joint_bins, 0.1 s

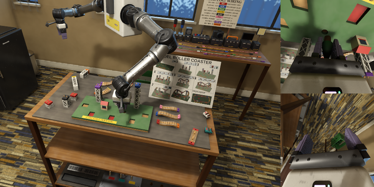R joints 35 66 -39 127 73 -100 50, 385 -340 207, 0 0 -100, 0 -100 0, 94. L joints 67 86 -101 91 100 -66 47, 329 579 82, -17 -19 -97, 74 -67 0, 28. Torso joints 420. Base. Camera 754 1316 782, -48 -65 -58, -83 56 6

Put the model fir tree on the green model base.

128 128 128 128 128 128 128 255 127 128 127 128 128 130 127 0 128 128 128 128
